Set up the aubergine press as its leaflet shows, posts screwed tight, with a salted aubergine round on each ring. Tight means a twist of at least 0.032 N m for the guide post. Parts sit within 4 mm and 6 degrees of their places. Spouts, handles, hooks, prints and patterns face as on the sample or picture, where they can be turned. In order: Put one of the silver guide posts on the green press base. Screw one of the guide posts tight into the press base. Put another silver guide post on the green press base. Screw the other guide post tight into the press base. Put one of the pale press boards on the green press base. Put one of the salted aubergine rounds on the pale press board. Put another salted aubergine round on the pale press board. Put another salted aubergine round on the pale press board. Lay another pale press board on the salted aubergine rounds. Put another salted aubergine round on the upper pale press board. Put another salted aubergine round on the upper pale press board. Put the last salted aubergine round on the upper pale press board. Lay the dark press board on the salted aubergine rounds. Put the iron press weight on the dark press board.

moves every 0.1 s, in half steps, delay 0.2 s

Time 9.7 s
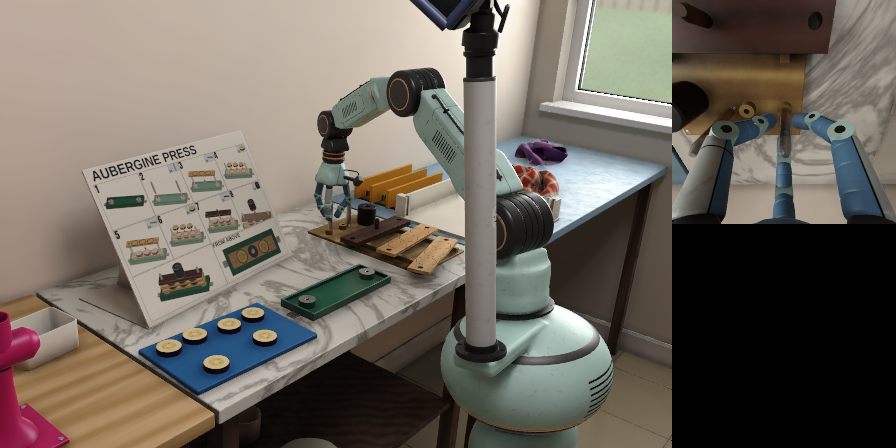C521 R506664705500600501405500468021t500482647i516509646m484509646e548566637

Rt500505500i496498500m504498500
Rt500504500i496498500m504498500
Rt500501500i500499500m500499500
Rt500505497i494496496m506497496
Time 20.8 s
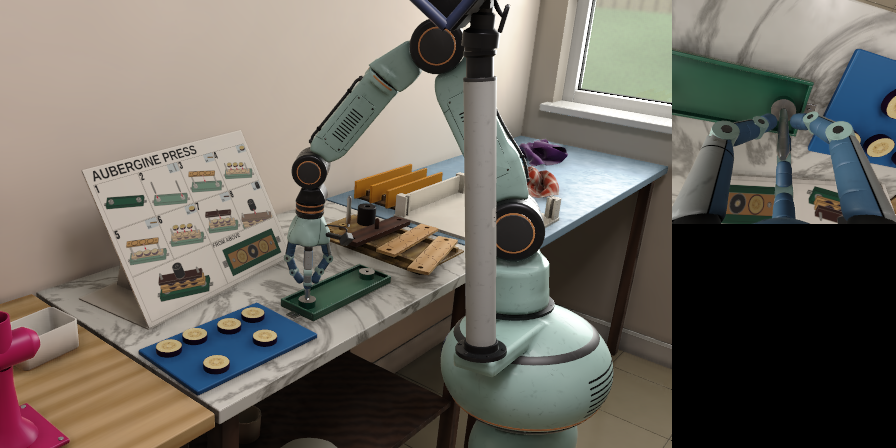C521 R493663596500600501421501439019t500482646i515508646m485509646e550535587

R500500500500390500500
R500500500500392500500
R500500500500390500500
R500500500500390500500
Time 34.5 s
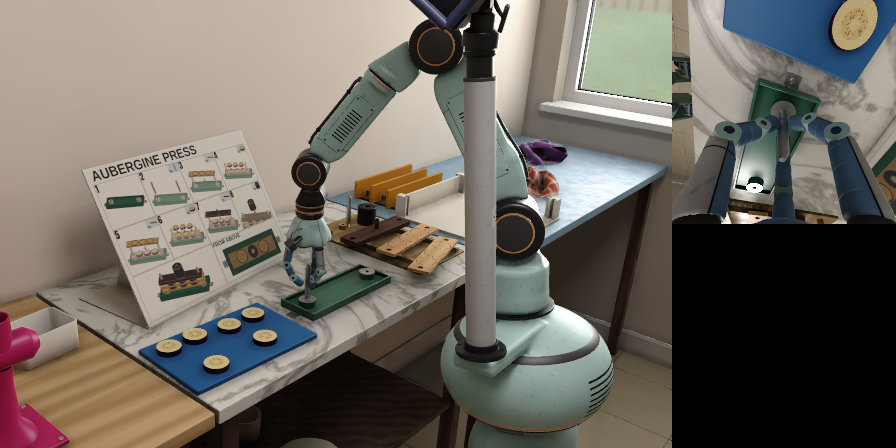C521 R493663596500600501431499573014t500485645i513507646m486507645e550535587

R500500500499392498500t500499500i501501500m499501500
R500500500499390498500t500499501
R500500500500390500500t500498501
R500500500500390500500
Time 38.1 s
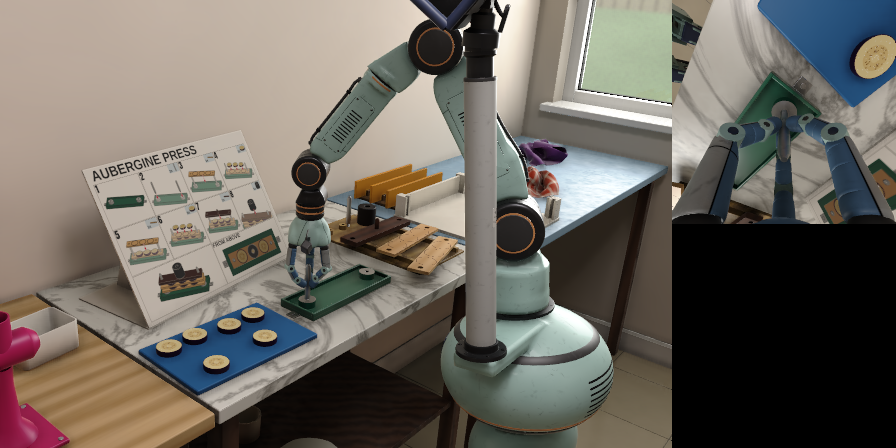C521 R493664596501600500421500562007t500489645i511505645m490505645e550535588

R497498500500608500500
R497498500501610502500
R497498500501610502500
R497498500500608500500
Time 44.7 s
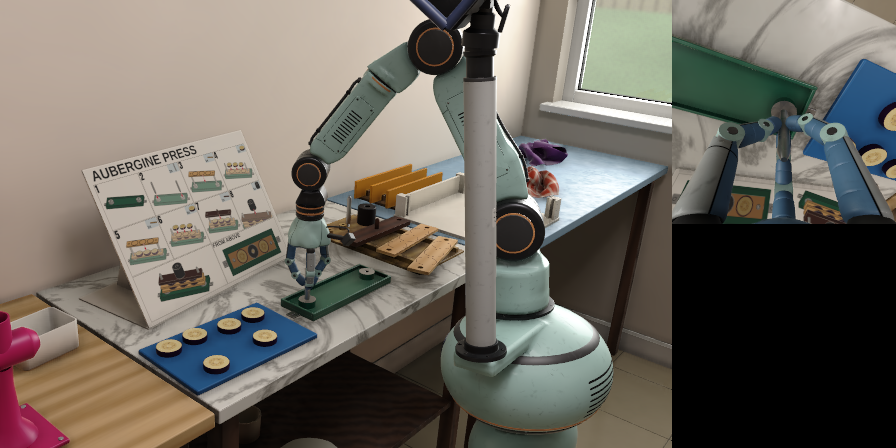C521 R493664596500600501415500447007t500488645i510505646m490505645e549535588

R499498498500600500500t500514492i482492488m516492489
R497498500500602500500
R497498500501602502500
R497498500501602502500
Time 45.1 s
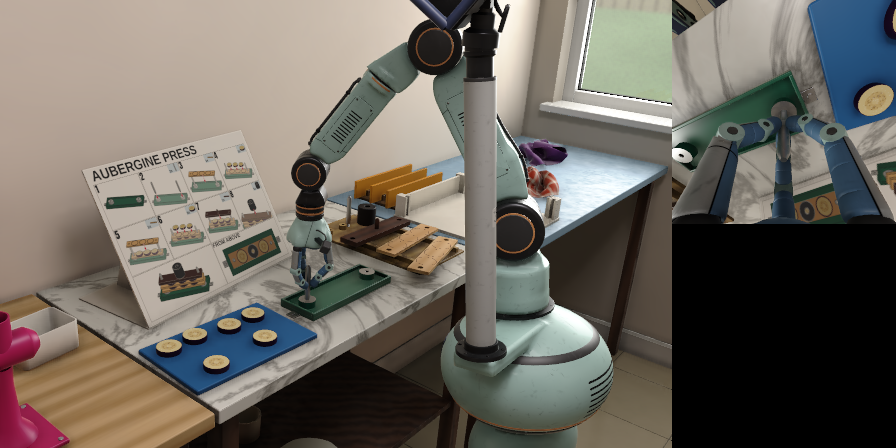C521 R493664596501600500402500521007t500488645i510505646m490505645e549536588

R497498500500600500500
R497498500500602500500
R497498500500602500500
R497498500501600502500
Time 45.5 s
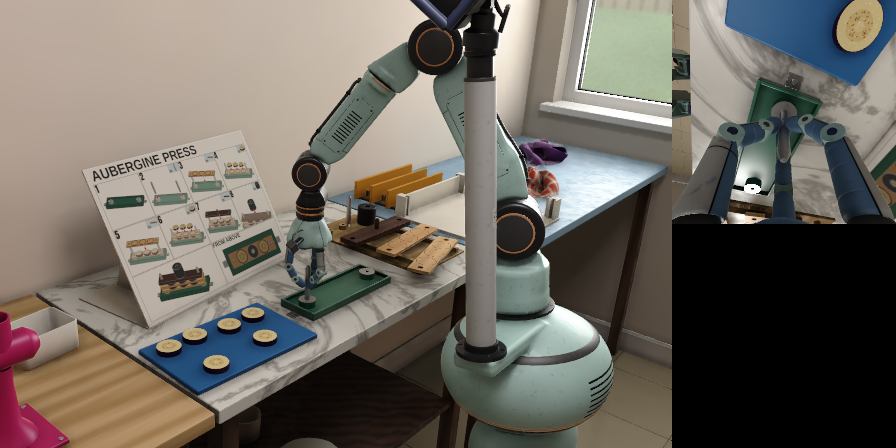C521 R493664596500600501445500583007t500489645i510505646m490505645e549536588

R498498501501594502500t500513493i484491489m518491489
R498498501500558500500
R497498500500520500500
hold
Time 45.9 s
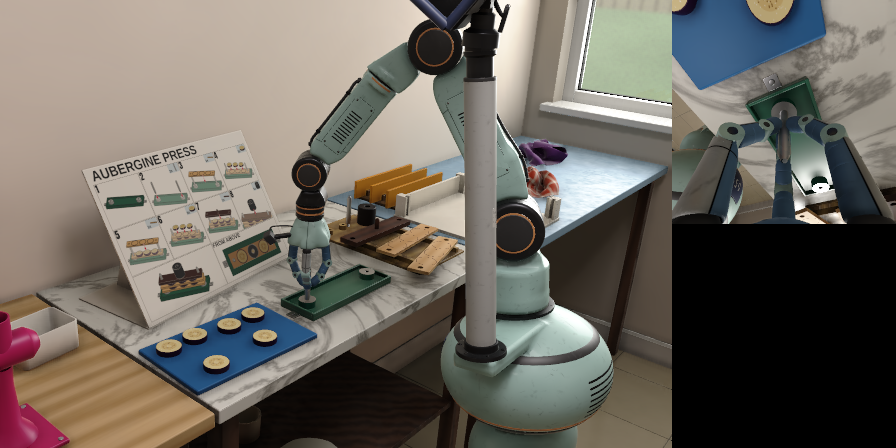C521 R493664596500600501517499599007t500489645i510506646m490505645e549536588

hold
R498498501500542500500
R498498501500588500500
R498498501500602500500
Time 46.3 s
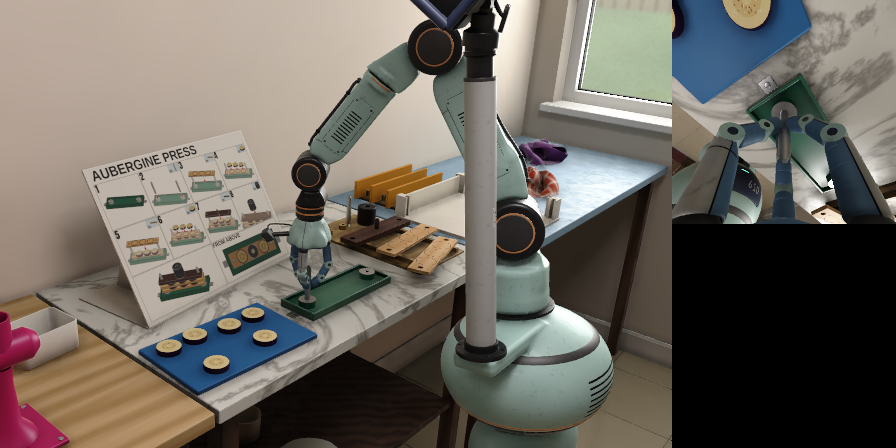C521 R493664596500600501526499597007t500489645i510506646m490505645e549536588

R498498501501604502500
R498498501501606502500
R498498501500598500500
R498498501500562500500
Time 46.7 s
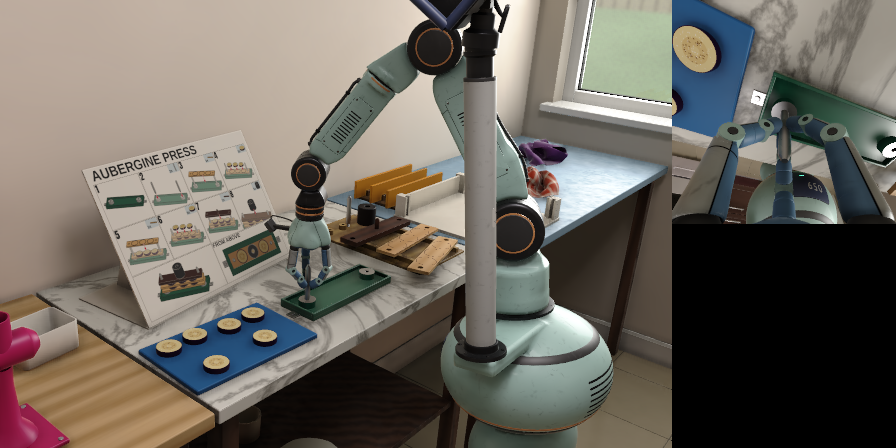C521 R493664596500600501583499556007t500489645i510505646m490506645e549536588

Ri481493489m516488489
hold
Ri480495489m514486489
Rt500509495i485495492m511490492
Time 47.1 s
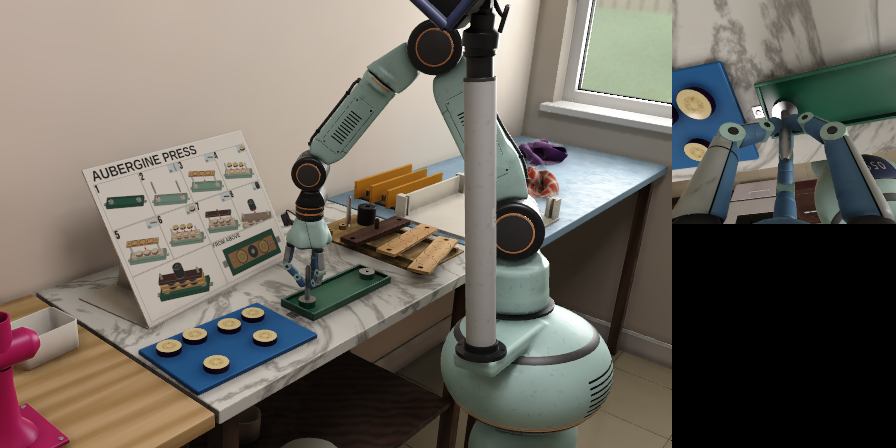C521 R493664596500600501599500511007t500490645i512504646m492508645e549536588

Rt500503499i495499498m504496498
R498498501500500500500t500499500i501500500m499501500
Rt500497500i503501500m498502500
Ri502501500
Rt500498500
Rt500499500i501501500m499500500
hold
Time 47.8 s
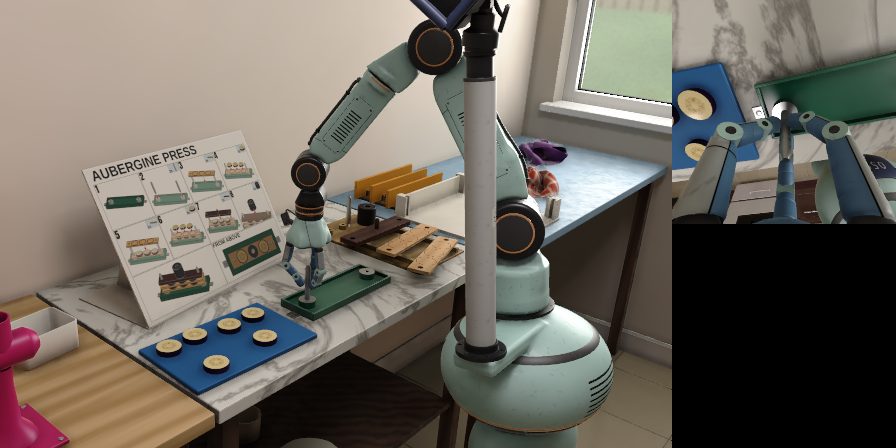C521 R492664596500600501599500511013t500487645i514505646m489510646e549536588

R500500500500492500500
R500500500500454500500t500499500i501501500m499499500
R500500500500412500500t500498501i501502500m498499500
R500500500500394500500t500497501i501503500m497499500
R500500500500392500500
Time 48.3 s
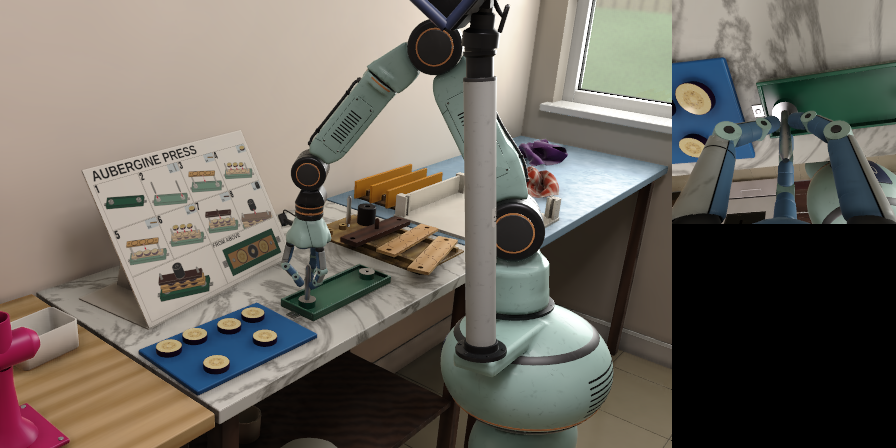C521 R492664596500600501597500526015t500486645i515506646m488510646e549536588

R500500500500392500500m498500501
R500500500500390500500t500499501
R500500500500390500500
R500500500499390498500
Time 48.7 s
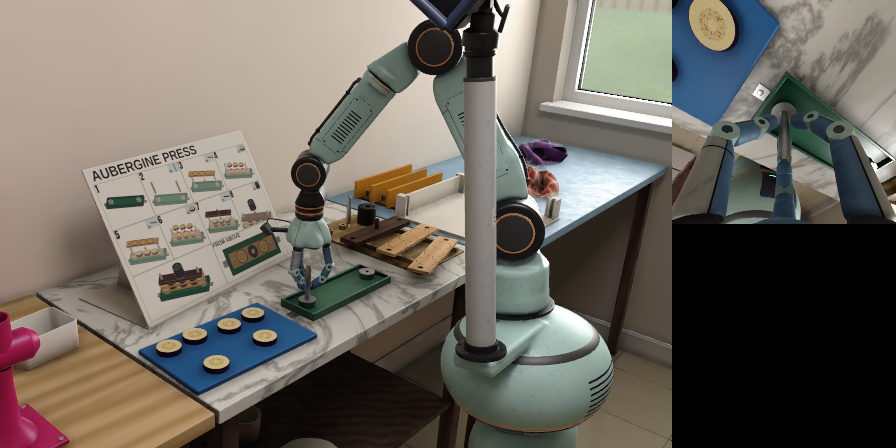C521 R492664596500600501547499588019t500483646i516508646m485509646e549536588

R500500500499390498500
R500500500500390500500
R501500502500392500500
R500500500500390500500
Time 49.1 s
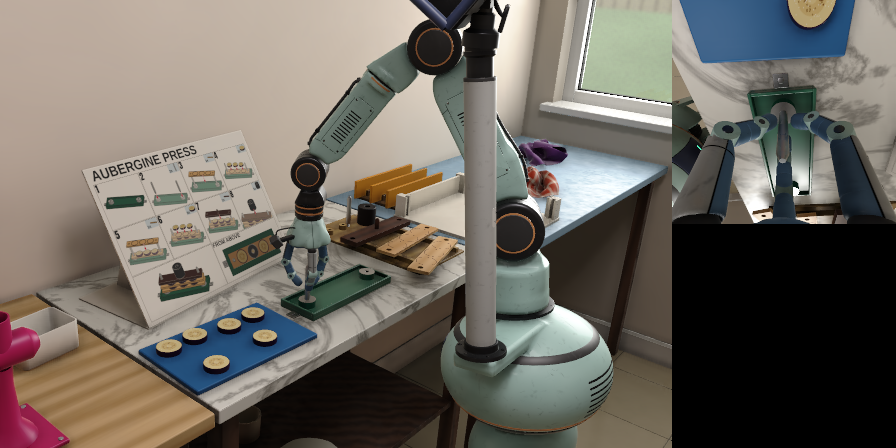C521 R492664596500600501466499594020t500482647i516508646m485509647e549536588

R500500500500390500500
R500500500499392498500
R500500500499390498500
R500500500500392500500
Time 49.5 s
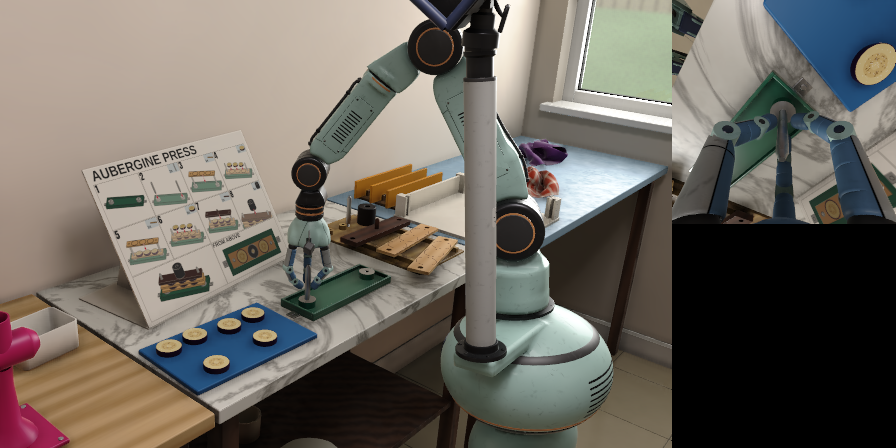C521 R493664596500600501408500538020t500482647i516508646m485509647e550535587

R500500500500390500500
R500500500500390500500
R500500500500392500500
R500500500500390500500
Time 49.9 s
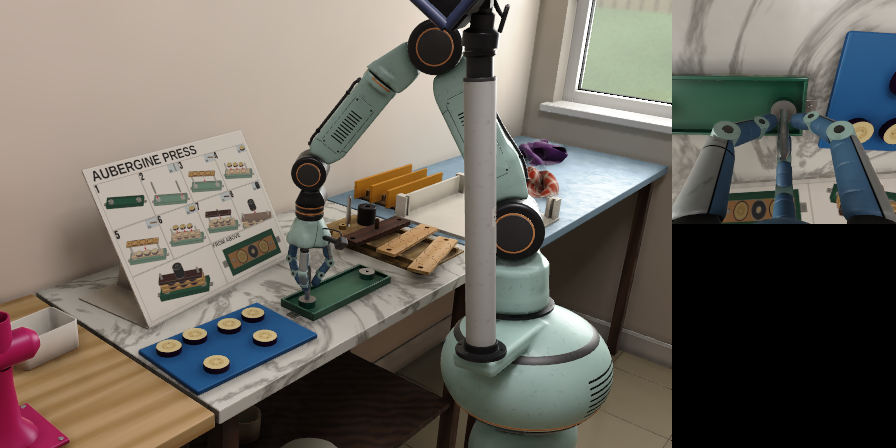C521 R493664596500600501410501457020t500482647i516508646m485509647e549536588

R500500500500390500500
R500500500500390500500
R500500500500392500500
R500500500500392500500
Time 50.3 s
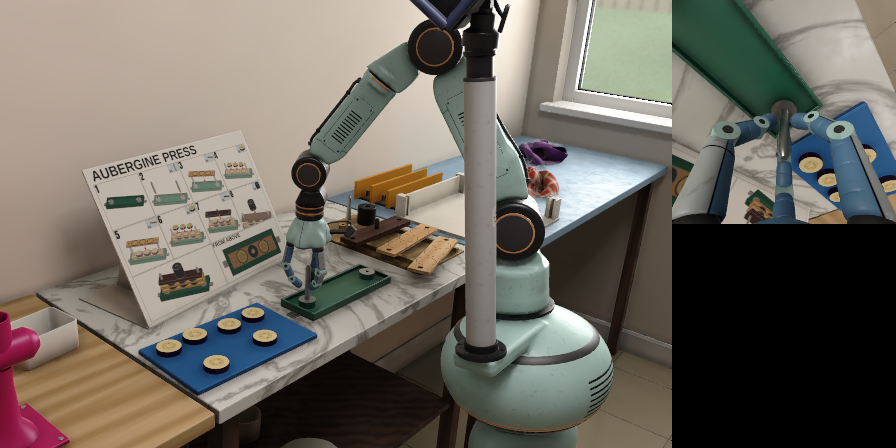C521 R493664596500600501472501404020t500482647i516508646m485509647e549536588

R500500500500390500500
R500500500500390500500t500505500i496499501m505497500
R500500500500390500500
R500500500500398500500t500506500i496498500m505497500
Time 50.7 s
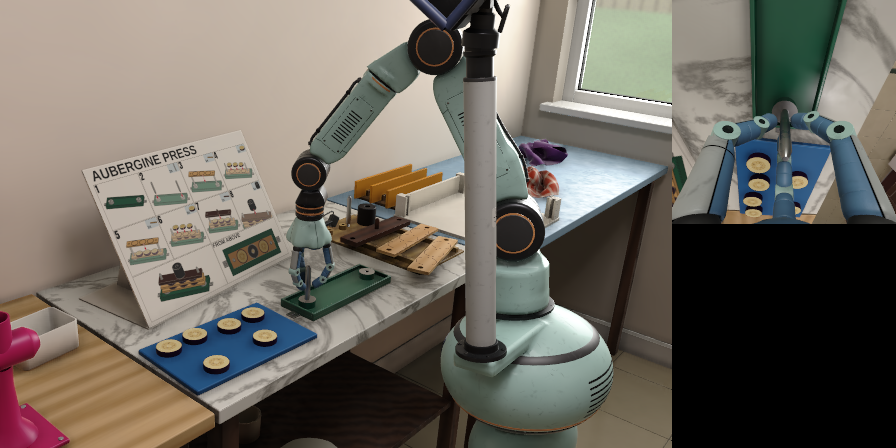C521 R493664596500600501551500414020t500482647i516508646m485509647e549536588

R500500500500436500500t500506500i495497500m505497500
R500500500500488500500t500505500i495497500m501499500
R500500500500544500500t500505497i493496496m507496496
R500500500500586500500t500514491i481489487m520489486
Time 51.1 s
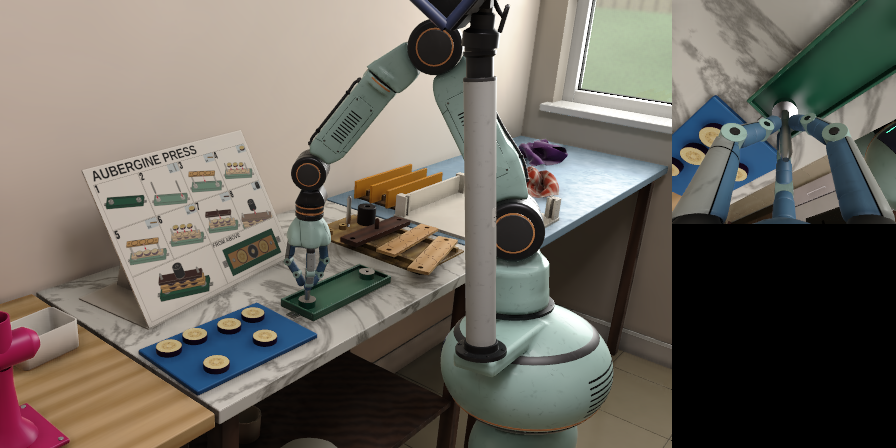C521 R493664596500600501594500467010t500488647i512507647m489506647e549536588

R500502500500604500500t500523484i471484476m529483476
R500500500500608500500t500525483i468484474m530481474
R503498500500610500500t500519488i472490481m522483482
R503498500500610500500i470494480m519481482
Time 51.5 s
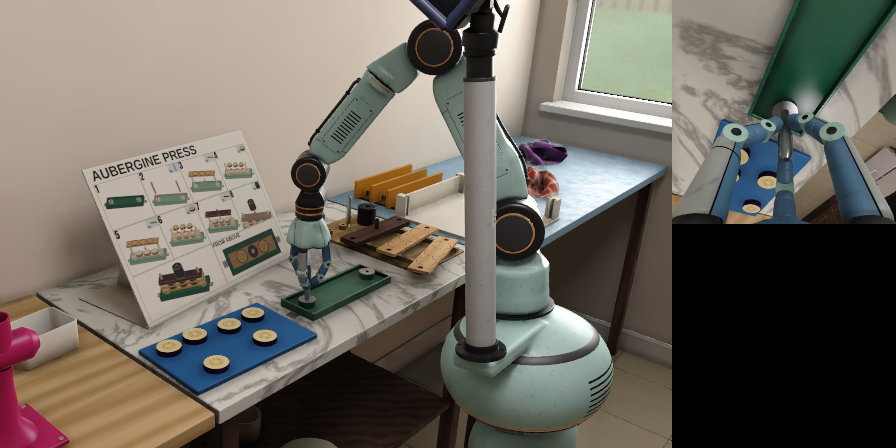C521 R492664596500600501564500423006t500490646i513503646m492507646e549536588

R504498499500610500500t500521486i466494477m520478480
R504498499500602500500t500523485i462495474m520475478
R503496498499562498500t501523485i463498476m519473478
Rt501523484i464500477m517470477
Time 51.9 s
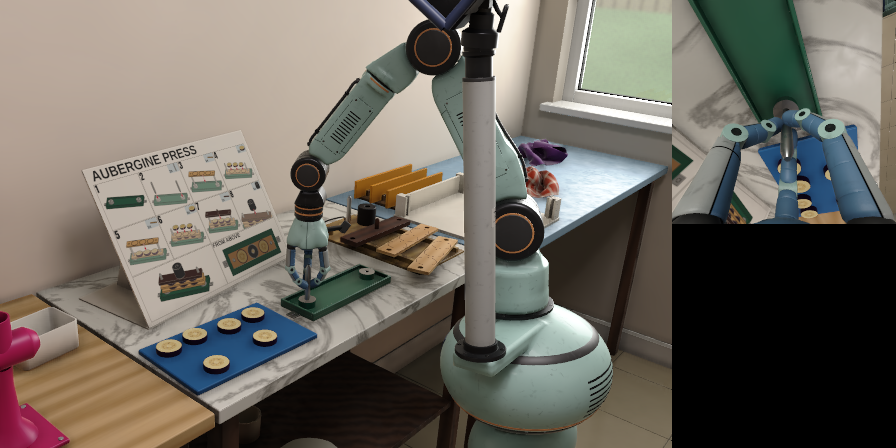C521 R492664597500600501486501401007t500491645i514498645m498511644e549536588

R501496494500504500500t501522485i466503479m516468477
Rt501522485i466504479m516467476
Rt502522485i465506479m516466476
Rt501517489i472504484m514473482
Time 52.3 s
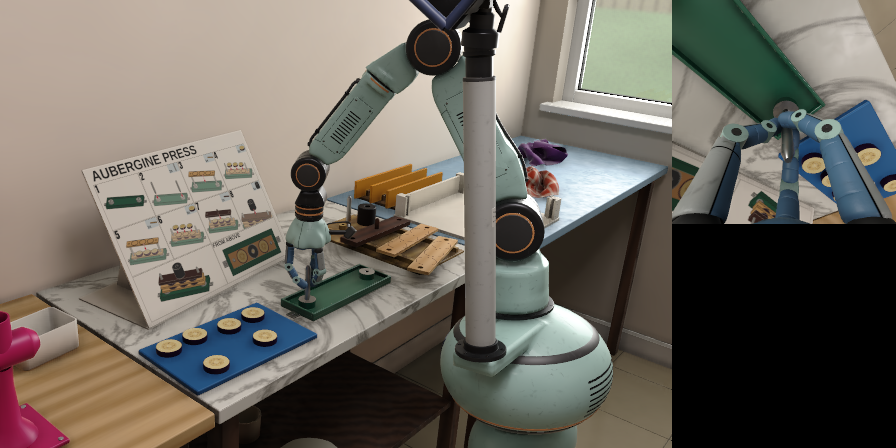C521 R492664597500600501459501409006t500492645i511495644m499512644e549536588

Rt500506497i491499496m506493496
Rt500499500i501500500m499501500
Rt500497500i502502500m497502500
Rt500496499i504504500m495502500
Rt500490500i508512502m487503501
Rt500489500i508516502m486500502
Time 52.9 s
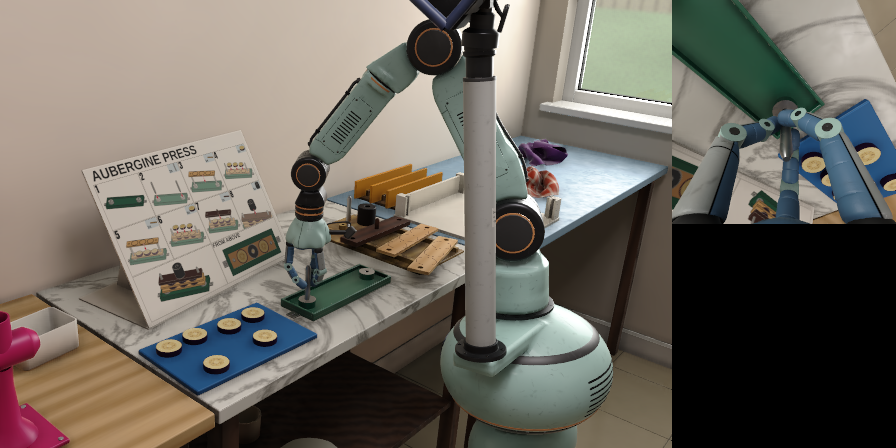C521 R492664597500600501459501409011t500488646i513494644m498513645e549536588

R500500500t500492501i504512502m488498502
Rt500498500i500507501
Rm497498501
R500498500t500501500
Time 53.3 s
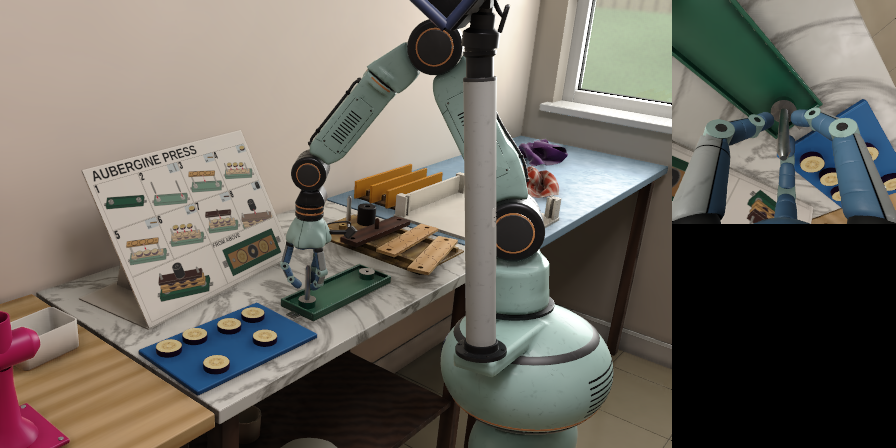C521 R492664596500600501459501409028t500477646i520508646m484513646e549536588

R500484500
R500466500
R500452500
R500446500
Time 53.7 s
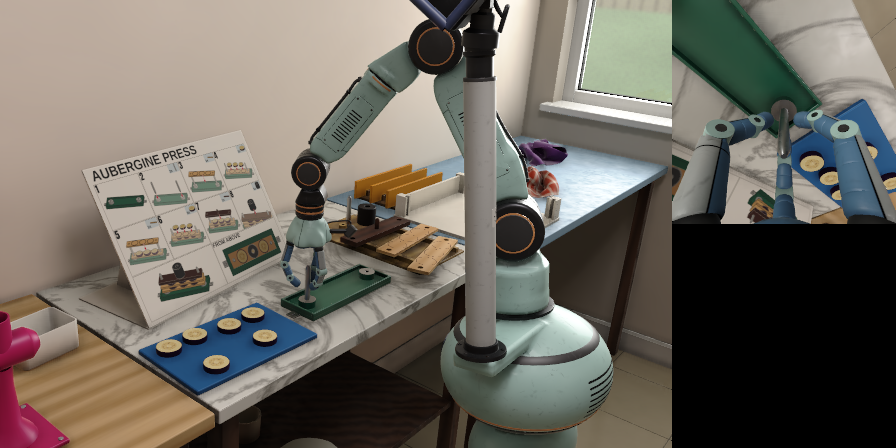C521 R492662596500600501459501409028t500478646i519511646m481511647e550535587

R502452499
R500466500
R500482500
hold
